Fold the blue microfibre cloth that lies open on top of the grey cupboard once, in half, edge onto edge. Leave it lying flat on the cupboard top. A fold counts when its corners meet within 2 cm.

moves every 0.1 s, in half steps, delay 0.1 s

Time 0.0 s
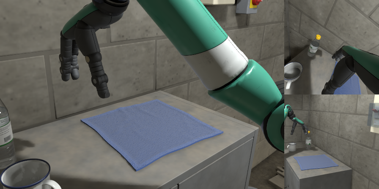C520 R467547388500600500435500576119t521486652i530630654m506630655

hold
Ri499500500m500498500
Ri497500500m500476498
Ri494500500m501446482
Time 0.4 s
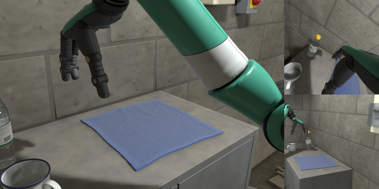C520 R467547388500600500435500576119t521486652i529630654m506629654

Ri493500499m502433454
Rm502451448
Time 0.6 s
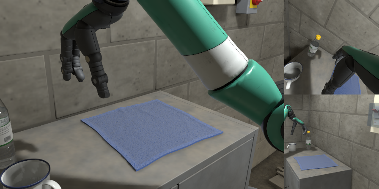C520 R467547388500600500435500576103t521486652i526629653m506590645

Rm502478462
hold
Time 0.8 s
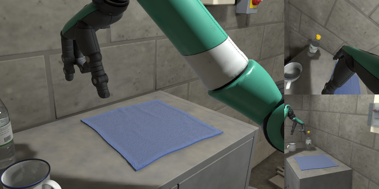C520 R467547388500600500435500576085t521486652i522626654m508557606

Rm501498492
Ri499499500m500500494
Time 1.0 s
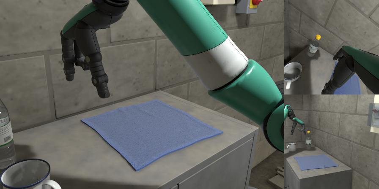C520 R467547388500600500435500576083t521486652i522625654m508555598

R510504503504502496500t500506501i499494500
R527512511509504489500t500511501i500489500
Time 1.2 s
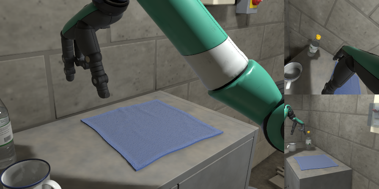C520 R468547388500600500436500576082t521486652i522623655m509554594

R535522514511504485500t500513501i500491499
R535526514513504483500t500513500
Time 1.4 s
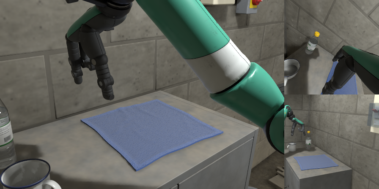C520 R471549389505600504437500578070t522494653i521615656m508555593

R533530514513506483500t500512500i500494499
R531534512513506481500t500513500i500490500
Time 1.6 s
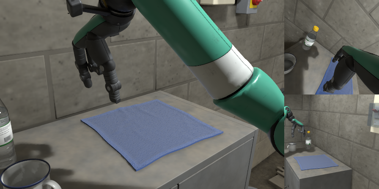C520 R476552391511599509438500579061t522502653i522611655m508555593

R527536511513506481500t500513500i500487500
R525538509513504483500t500511500i500488500
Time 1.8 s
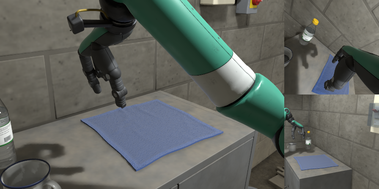C520 R479556393519597513440500580050t522510653i522605655m508555593

R523542509513504483500t500510500i500488500
R521544509515506483500t500509500i501490500
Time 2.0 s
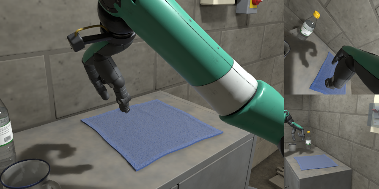C520 R482560394525595518441500581039t522517653i522597655m508555593

R518544507515506483500t500509500i500495500
R516546507513504483500t500498500i500499500
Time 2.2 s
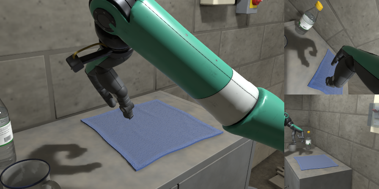C520 R485565395532592523444499583030t522522653i522591655m508555593

R514548507513504483500t500504499i501492499m500500499
R512548505513506483500t500501500i500498500m500499500
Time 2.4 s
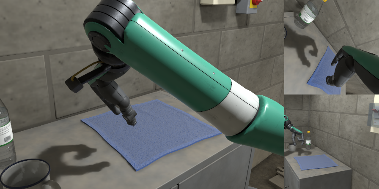C520 R487570396538589526445499583029t522523653i522590655m508555593

R512550503513506483500t500504500
R510550503513504483500t500503500i500498500
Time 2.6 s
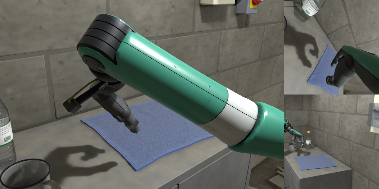C520 R488576397545584530447498585025t522525653i523587654m508554592

R510550503509504487500t500510498i501490498m500500497
R510550503506502494500t500502500i500498500m500501500
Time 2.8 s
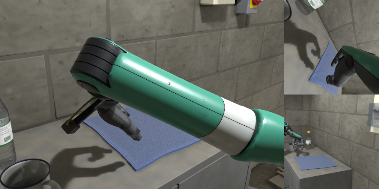C520 R490581397550580533448498585023t522527653i523586654m508554593

R506536504i499504501
R502514502t500496501i499507501
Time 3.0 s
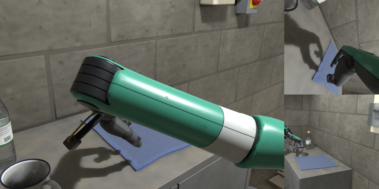C520 R491587398552578534449497586017t522531652i523583654m508554591

R500502500m500500501
hold
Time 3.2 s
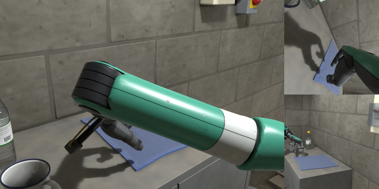C520 R491587398552579534449497586022t522528653i522587655m508555593

hold
R500510500
R500528498
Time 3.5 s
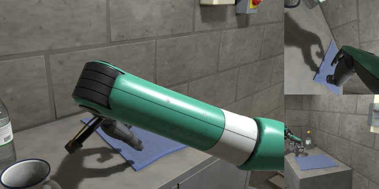C520 R491587398552579534448497586023t522528653i522588655m508554593

R500540498
R500540498
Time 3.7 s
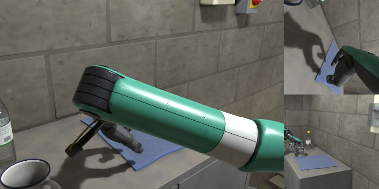C520 R491590398552579534449497586023t522528653i522588655m508554593

R500534500
R500524500
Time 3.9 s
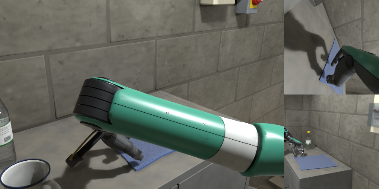C520 R491595397552579534449497586023t522528653i522588655m508554593

R502514500
hold
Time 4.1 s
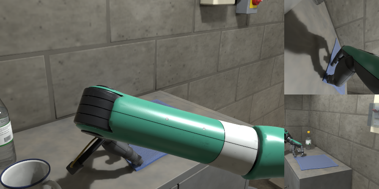C520 R491598398552579534449497586023t521528653i522588655m508554593

hold
R500504502t502500500
R498504506t501505500i500496500
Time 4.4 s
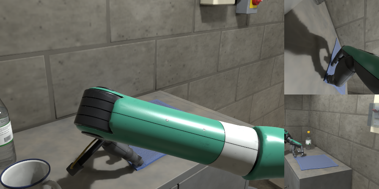C520 R491598397552579534449497586023t520528653i522588655m508554593

R497504510
R495504512t502504500i501496500
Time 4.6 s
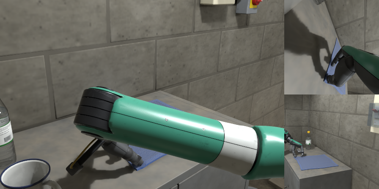C520 R491598398552579534449497586022t520528653i522587655m509554593

R495504510t502504500i500496500
R497504510
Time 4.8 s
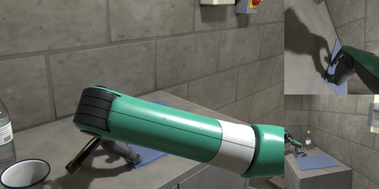C520 R490598399552579534449497586017t519532653i523584654m509554593

R497504510i500497500
R496506508t502504500i500497500
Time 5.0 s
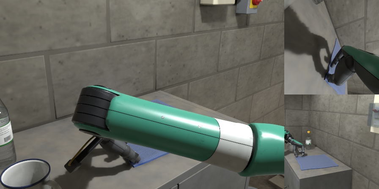C520 R489598400552579534449497586015t519533653i523581654m509554593

R498506506i500498501
R498504506t502504500i500498501
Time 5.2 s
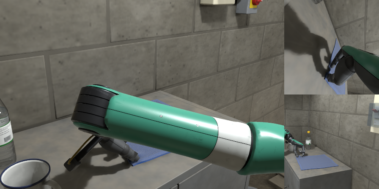C520 R489598401552579534449497586013t519534653i523578654m509554593

R498506506t502504501i500498501
Rt501504500i500496500
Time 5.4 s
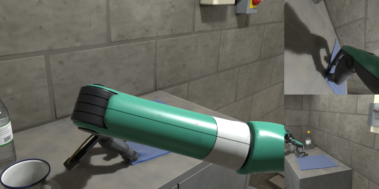C520 R489598401552579534449497586009t520535653i524576655m509554593

Rt501505500i500497500
Rt502506500i501496500
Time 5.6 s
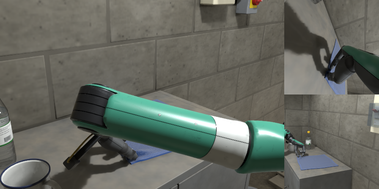C520 R488598402552579534449497586007t520537654i524574655m509554593

R502506500i501496500
Rt501505500i500495500
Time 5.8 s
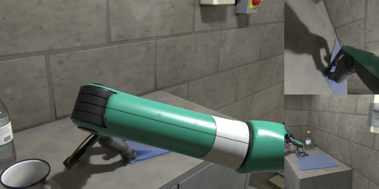C520 R488598402551579534449497586003t520540653i524573655m508554593

Rt501506500i501494500
Rt501506500
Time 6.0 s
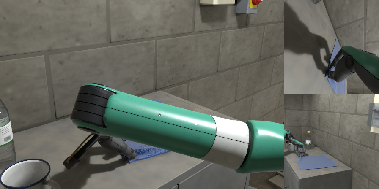C520 R488598402551579534449497586001t520542654i524572656m508554593

Rt501507500i500498499
Rt501507500
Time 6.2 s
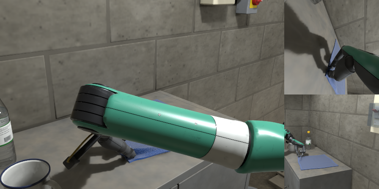C520 R488598402551579534448496586000t520545654i524571656m508554593

Rt501507499
Rt502507499i501497499
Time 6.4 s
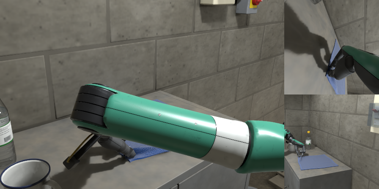C520 R488598402551579534449496586000t520547654i524572656m508554593

Rt503510497i502489497m500500499
Rt503519493i503480493m500499496
Rt504526489i505473489
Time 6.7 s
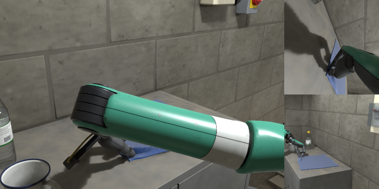C520 R488598402551579534448496586000t520549654i524572656m508554592

Rm500500496
Rm500500496
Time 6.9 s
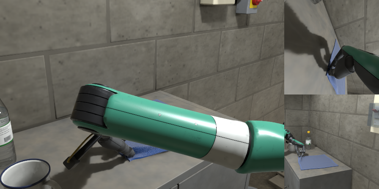C520 R488598402551579534448496586000t520550654i524571655m509554589

R504502500498500502500m500500496
R510490503494498508500m500500496
R517476509491496515500m500500496
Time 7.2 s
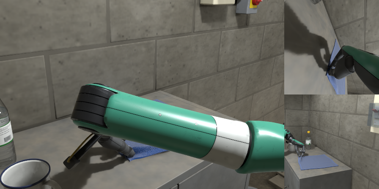C520 R488598402551579534449496586000t520550654i524571655m509554586

R525466515489496521500m500500496
R531460518487498525500m500500496
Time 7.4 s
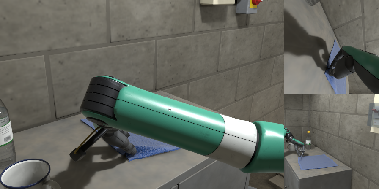C520 R490595403546583532447496585000t520550654i524571655m509554584

R535462518485496525500m500501497
R535464520487496525500
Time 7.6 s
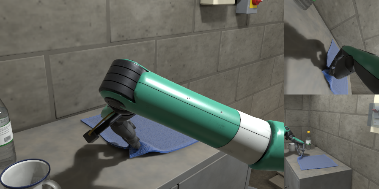C520 R493591404537589528447495585000t520550653i524571655m509554581

R537464522487496525500m500502498
R537464520487496523500
